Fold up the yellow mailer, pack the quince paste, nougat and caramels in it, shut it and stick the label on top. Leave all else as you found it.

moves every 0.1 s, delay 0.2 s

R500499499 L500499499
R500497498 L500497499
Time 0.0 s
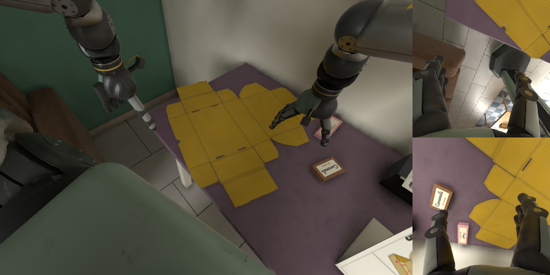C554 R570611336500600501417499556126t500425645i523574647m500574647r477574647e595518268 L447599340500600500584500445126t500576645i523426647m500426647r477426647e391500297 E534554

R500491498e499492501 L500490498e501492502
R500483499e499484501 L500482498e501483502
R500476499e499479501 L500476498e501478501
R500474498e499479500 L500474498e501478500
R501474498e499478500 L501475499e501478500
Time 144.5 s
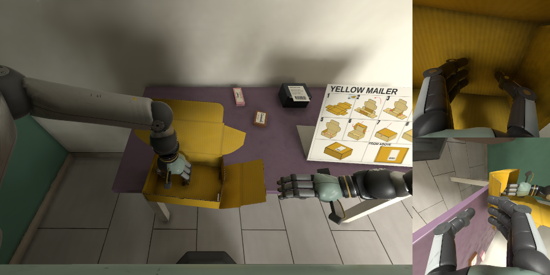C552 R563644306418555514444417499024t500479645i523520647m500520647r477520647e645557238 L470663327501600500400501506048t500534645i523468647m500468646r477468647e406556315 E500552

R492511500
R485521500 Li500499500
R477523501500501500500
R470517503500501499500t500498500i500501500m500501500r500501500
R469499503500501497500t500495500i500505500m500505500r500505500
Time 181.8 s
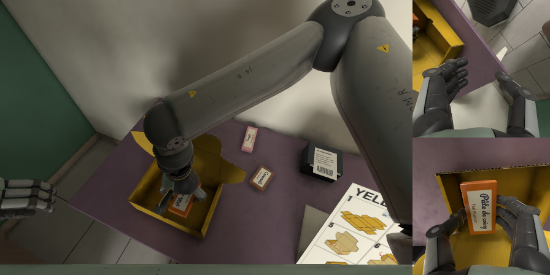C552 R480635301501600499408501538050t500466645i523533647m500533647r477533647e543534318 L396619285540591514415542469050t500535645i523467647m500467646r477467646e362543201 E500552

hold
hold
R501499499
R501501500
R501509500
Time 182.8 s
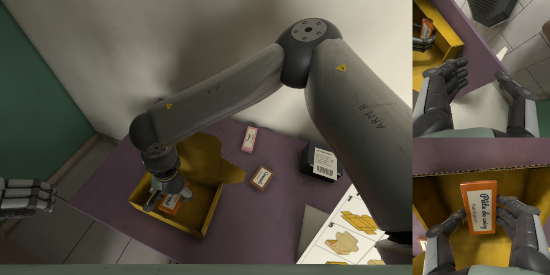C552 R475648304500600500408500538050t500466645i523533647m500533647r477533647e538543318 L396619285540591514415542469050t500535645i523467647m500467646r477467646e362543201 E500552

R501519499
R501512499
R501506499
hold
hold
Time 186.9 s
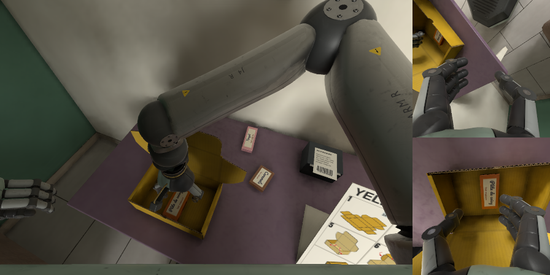C552 R481635301500600500408500538069t500456645i523542647m500542647r477542647e546533318 L396619285540591514415542469050t500535645i523467647m500467646r477467646e362543201 E500552

R527499488t500507500i500497500m500497500r500497500
R540498483t500503500e530495502
R548498480t500504500i500497500m500497500r500497500e537494501
R551498479t500499500i500499500m500499500r500499500e539496499
R551498479t500499500e539498497
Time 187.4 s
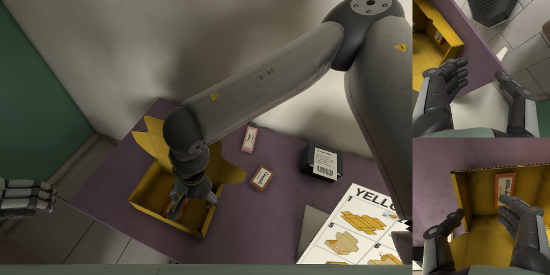C552 R494635296500600500408500538063t500460645i523540647m500540647r477540647e555532319 L396619285540591514415542469050t500535645i523467647m500467646r477467646e362543201 E500552

R549501481499500499500t500499500e538501496
R547506484498500498500e535504495
R543512488497500496500
R538516493496500495500
R537519495495500494500
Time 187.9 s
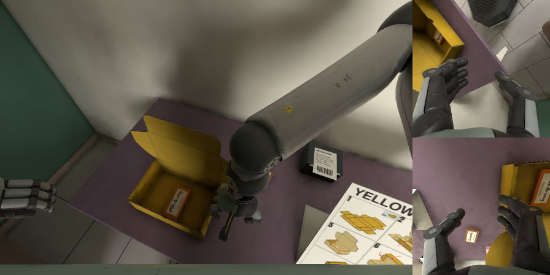C552 R523637286502600498408503538062t500459645i523539647m500539647r477539647e579533317 L396619285540591514415542469050t500535645i523467647m500467646r477467646e361543202 E500552

R537518497496500495500
R539516504497500496500
R539513513e539505484
R536506527501500501500
R532500538503500503500
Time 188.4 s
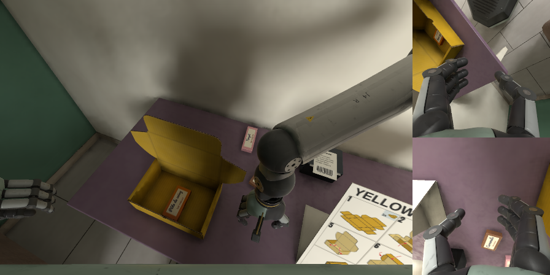C552 R544647288510599491408512538062t500459645i523539647m500539647r477539647e597540312 L396619285540591514415542469050t500535645i523467647m500467646r477467646e361543201 E500552

R528497544504500503500
R524496547505500503500
R516496549504499503500e516495486
R509496553503499503500e505495495
R501496553502499502500e492497506
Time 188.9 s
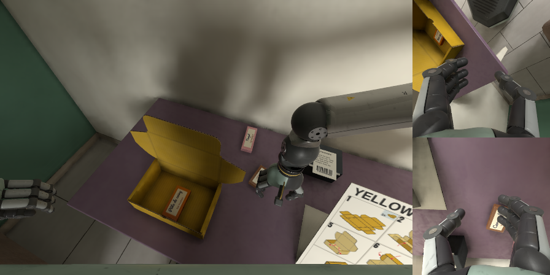C552 R557646309504600497408505538062t500459645i523539647m500539647r477539647e615539300 L395619285540591514415542469050t500535645i523467647m500467646r477467646e361543202 E500552

R496497552501499501500e484498513
R493497553501498501500e478499517
R491498553e476499518
R491499552501499501500e472501519
R490500552501499501500e470503519
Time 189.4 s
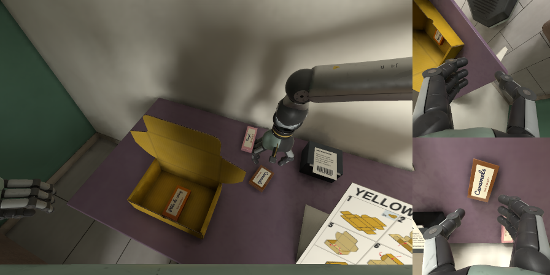C552 R555644342501600499406501535062t500459645i523539647m500539647r477539647e607537305 L396619285540591514415542469050t500535645i523467647m500467646r477467646e361543201 E500552

R488501551e465506520
R488502549501499500500e462507519
R490501541
R493500530
R497500515
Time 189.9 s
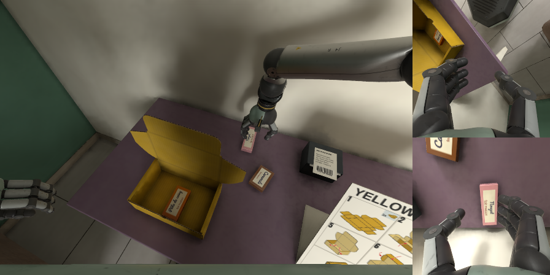C552 R549645369500600499406500534062t500459645i523539647m500539647r477539647e588540315 L396619285540591514415542469050t500535645i523467647m500467646r477467646e362543201 E500552

hold
R502499499
hold
R500501499
R500511499
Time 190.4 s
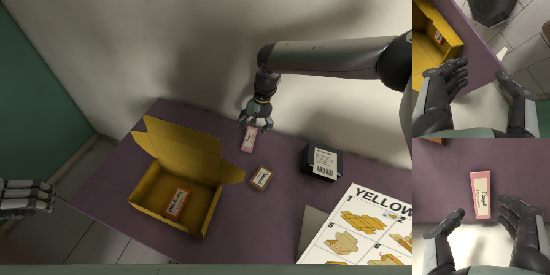C552 R548645373500600500406500534062t500459645i523539647m500539647r477539647e584541317 L396619285540591514415542469050t500535645i523467647m500467646r477467646e361543201 E500552

R500522498
R501527498500501500500
R501526499
R501522499
R500519499501500501500
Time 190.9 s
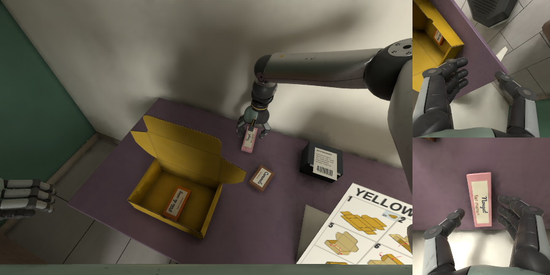C552 R548655373500600499406501535062t500459645i523539647m500539647r477539647e583546318 L396619285540591514415542469050t500535645i523467647m500467646r477467646e361543201 E500552

R500512499
hold
hold
Rt500502500i500498500m500498500r500498500
Rt500505500i500495500m500495500r500495500
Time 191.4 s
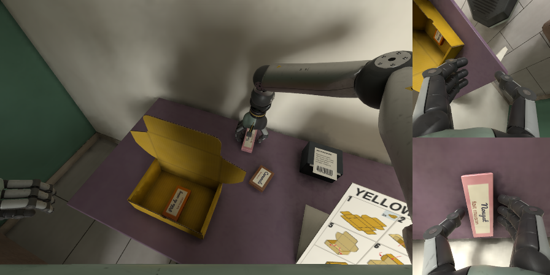C552 R548661373499600500406499535062t500459645i523539647m500539647r477539647e582552318 L396619285540591514415542469050t500535645i523467647m500467646r477467646e361543201 E500552

Rt500509500i500491500m500491500r500491500
R502500498t500511500i500489500m500489500r500489500
Rt500512500i500488500m500488500r500488500
Rt500503500i500498500m500499500r500499500
Rt500507498i500497499m500497499r500497499
Rt500512496i500495498m500495498r500495498
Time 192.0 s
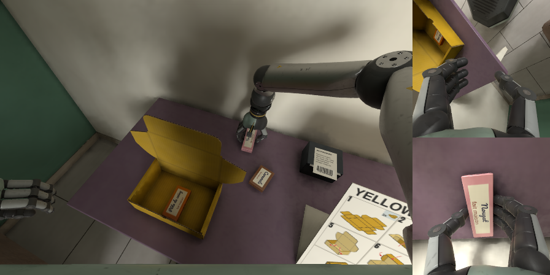C552 R548661373499600500406499535043t500469645i523529647m500529647r477529647e583552318 L396619285540591514415542469050t500535645i523467647m500467646r477467646e361543201 E500552

Rt500515495i500492498m500492498r500492498
Rt500514496
Rt500514496i500491498m500491498r500491498
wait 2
R501490499e497491500
R501480497
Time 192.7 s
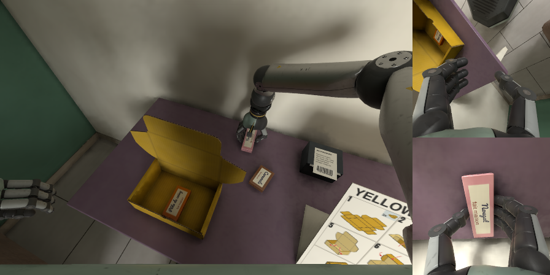C552 R548661373500600500406500535040t500471644i523529646m500529646r477529646e583552318 L396619285540591514415542469050t500535645i523467647m500467646r477467646e361543201 E500552

R502472490
R504471481
R505476480
R504483484
R502491491
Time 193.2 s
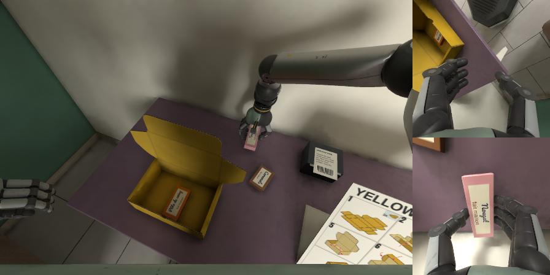C552 R549649367500600501406499535040t500471644i523528646m500529646r477529646e590542315 L396618285540591514415542469050t500535645i523467647m500467646r477467646e361543201 E500552

hold
hold
hold
R504498486500501500500
R507498471500501499500
